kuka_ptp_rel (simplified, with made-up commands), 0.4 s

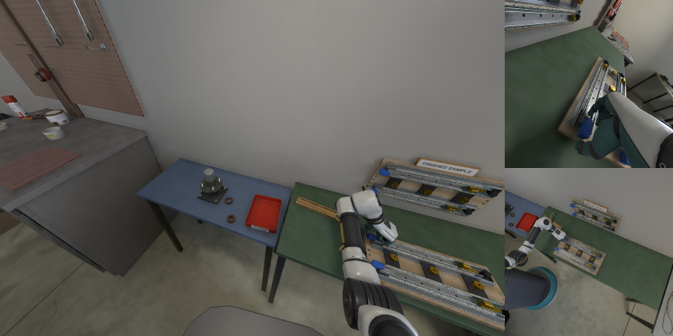R joints 33 7 59 -31 -95 95, 512 -397 46, 2 -1 -100, -18 -98 0, 34, tips 15 13 125, 15 79 124, 6 43 74, -10 40 66, -21 39 59. Torso joints 445. Base. Camera 70 18 698, 75 16 -64, 20 -98 0

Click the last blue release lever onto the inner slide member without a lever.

PTP_REL {A1 0.11, A2 -0.49, A3 3.28, A4 -2.09, A5 -3.26, A6 -1.49}
GRIP(35.4)
SET_index({index_x 0.3, index_y 1.7, index_z 0.3})
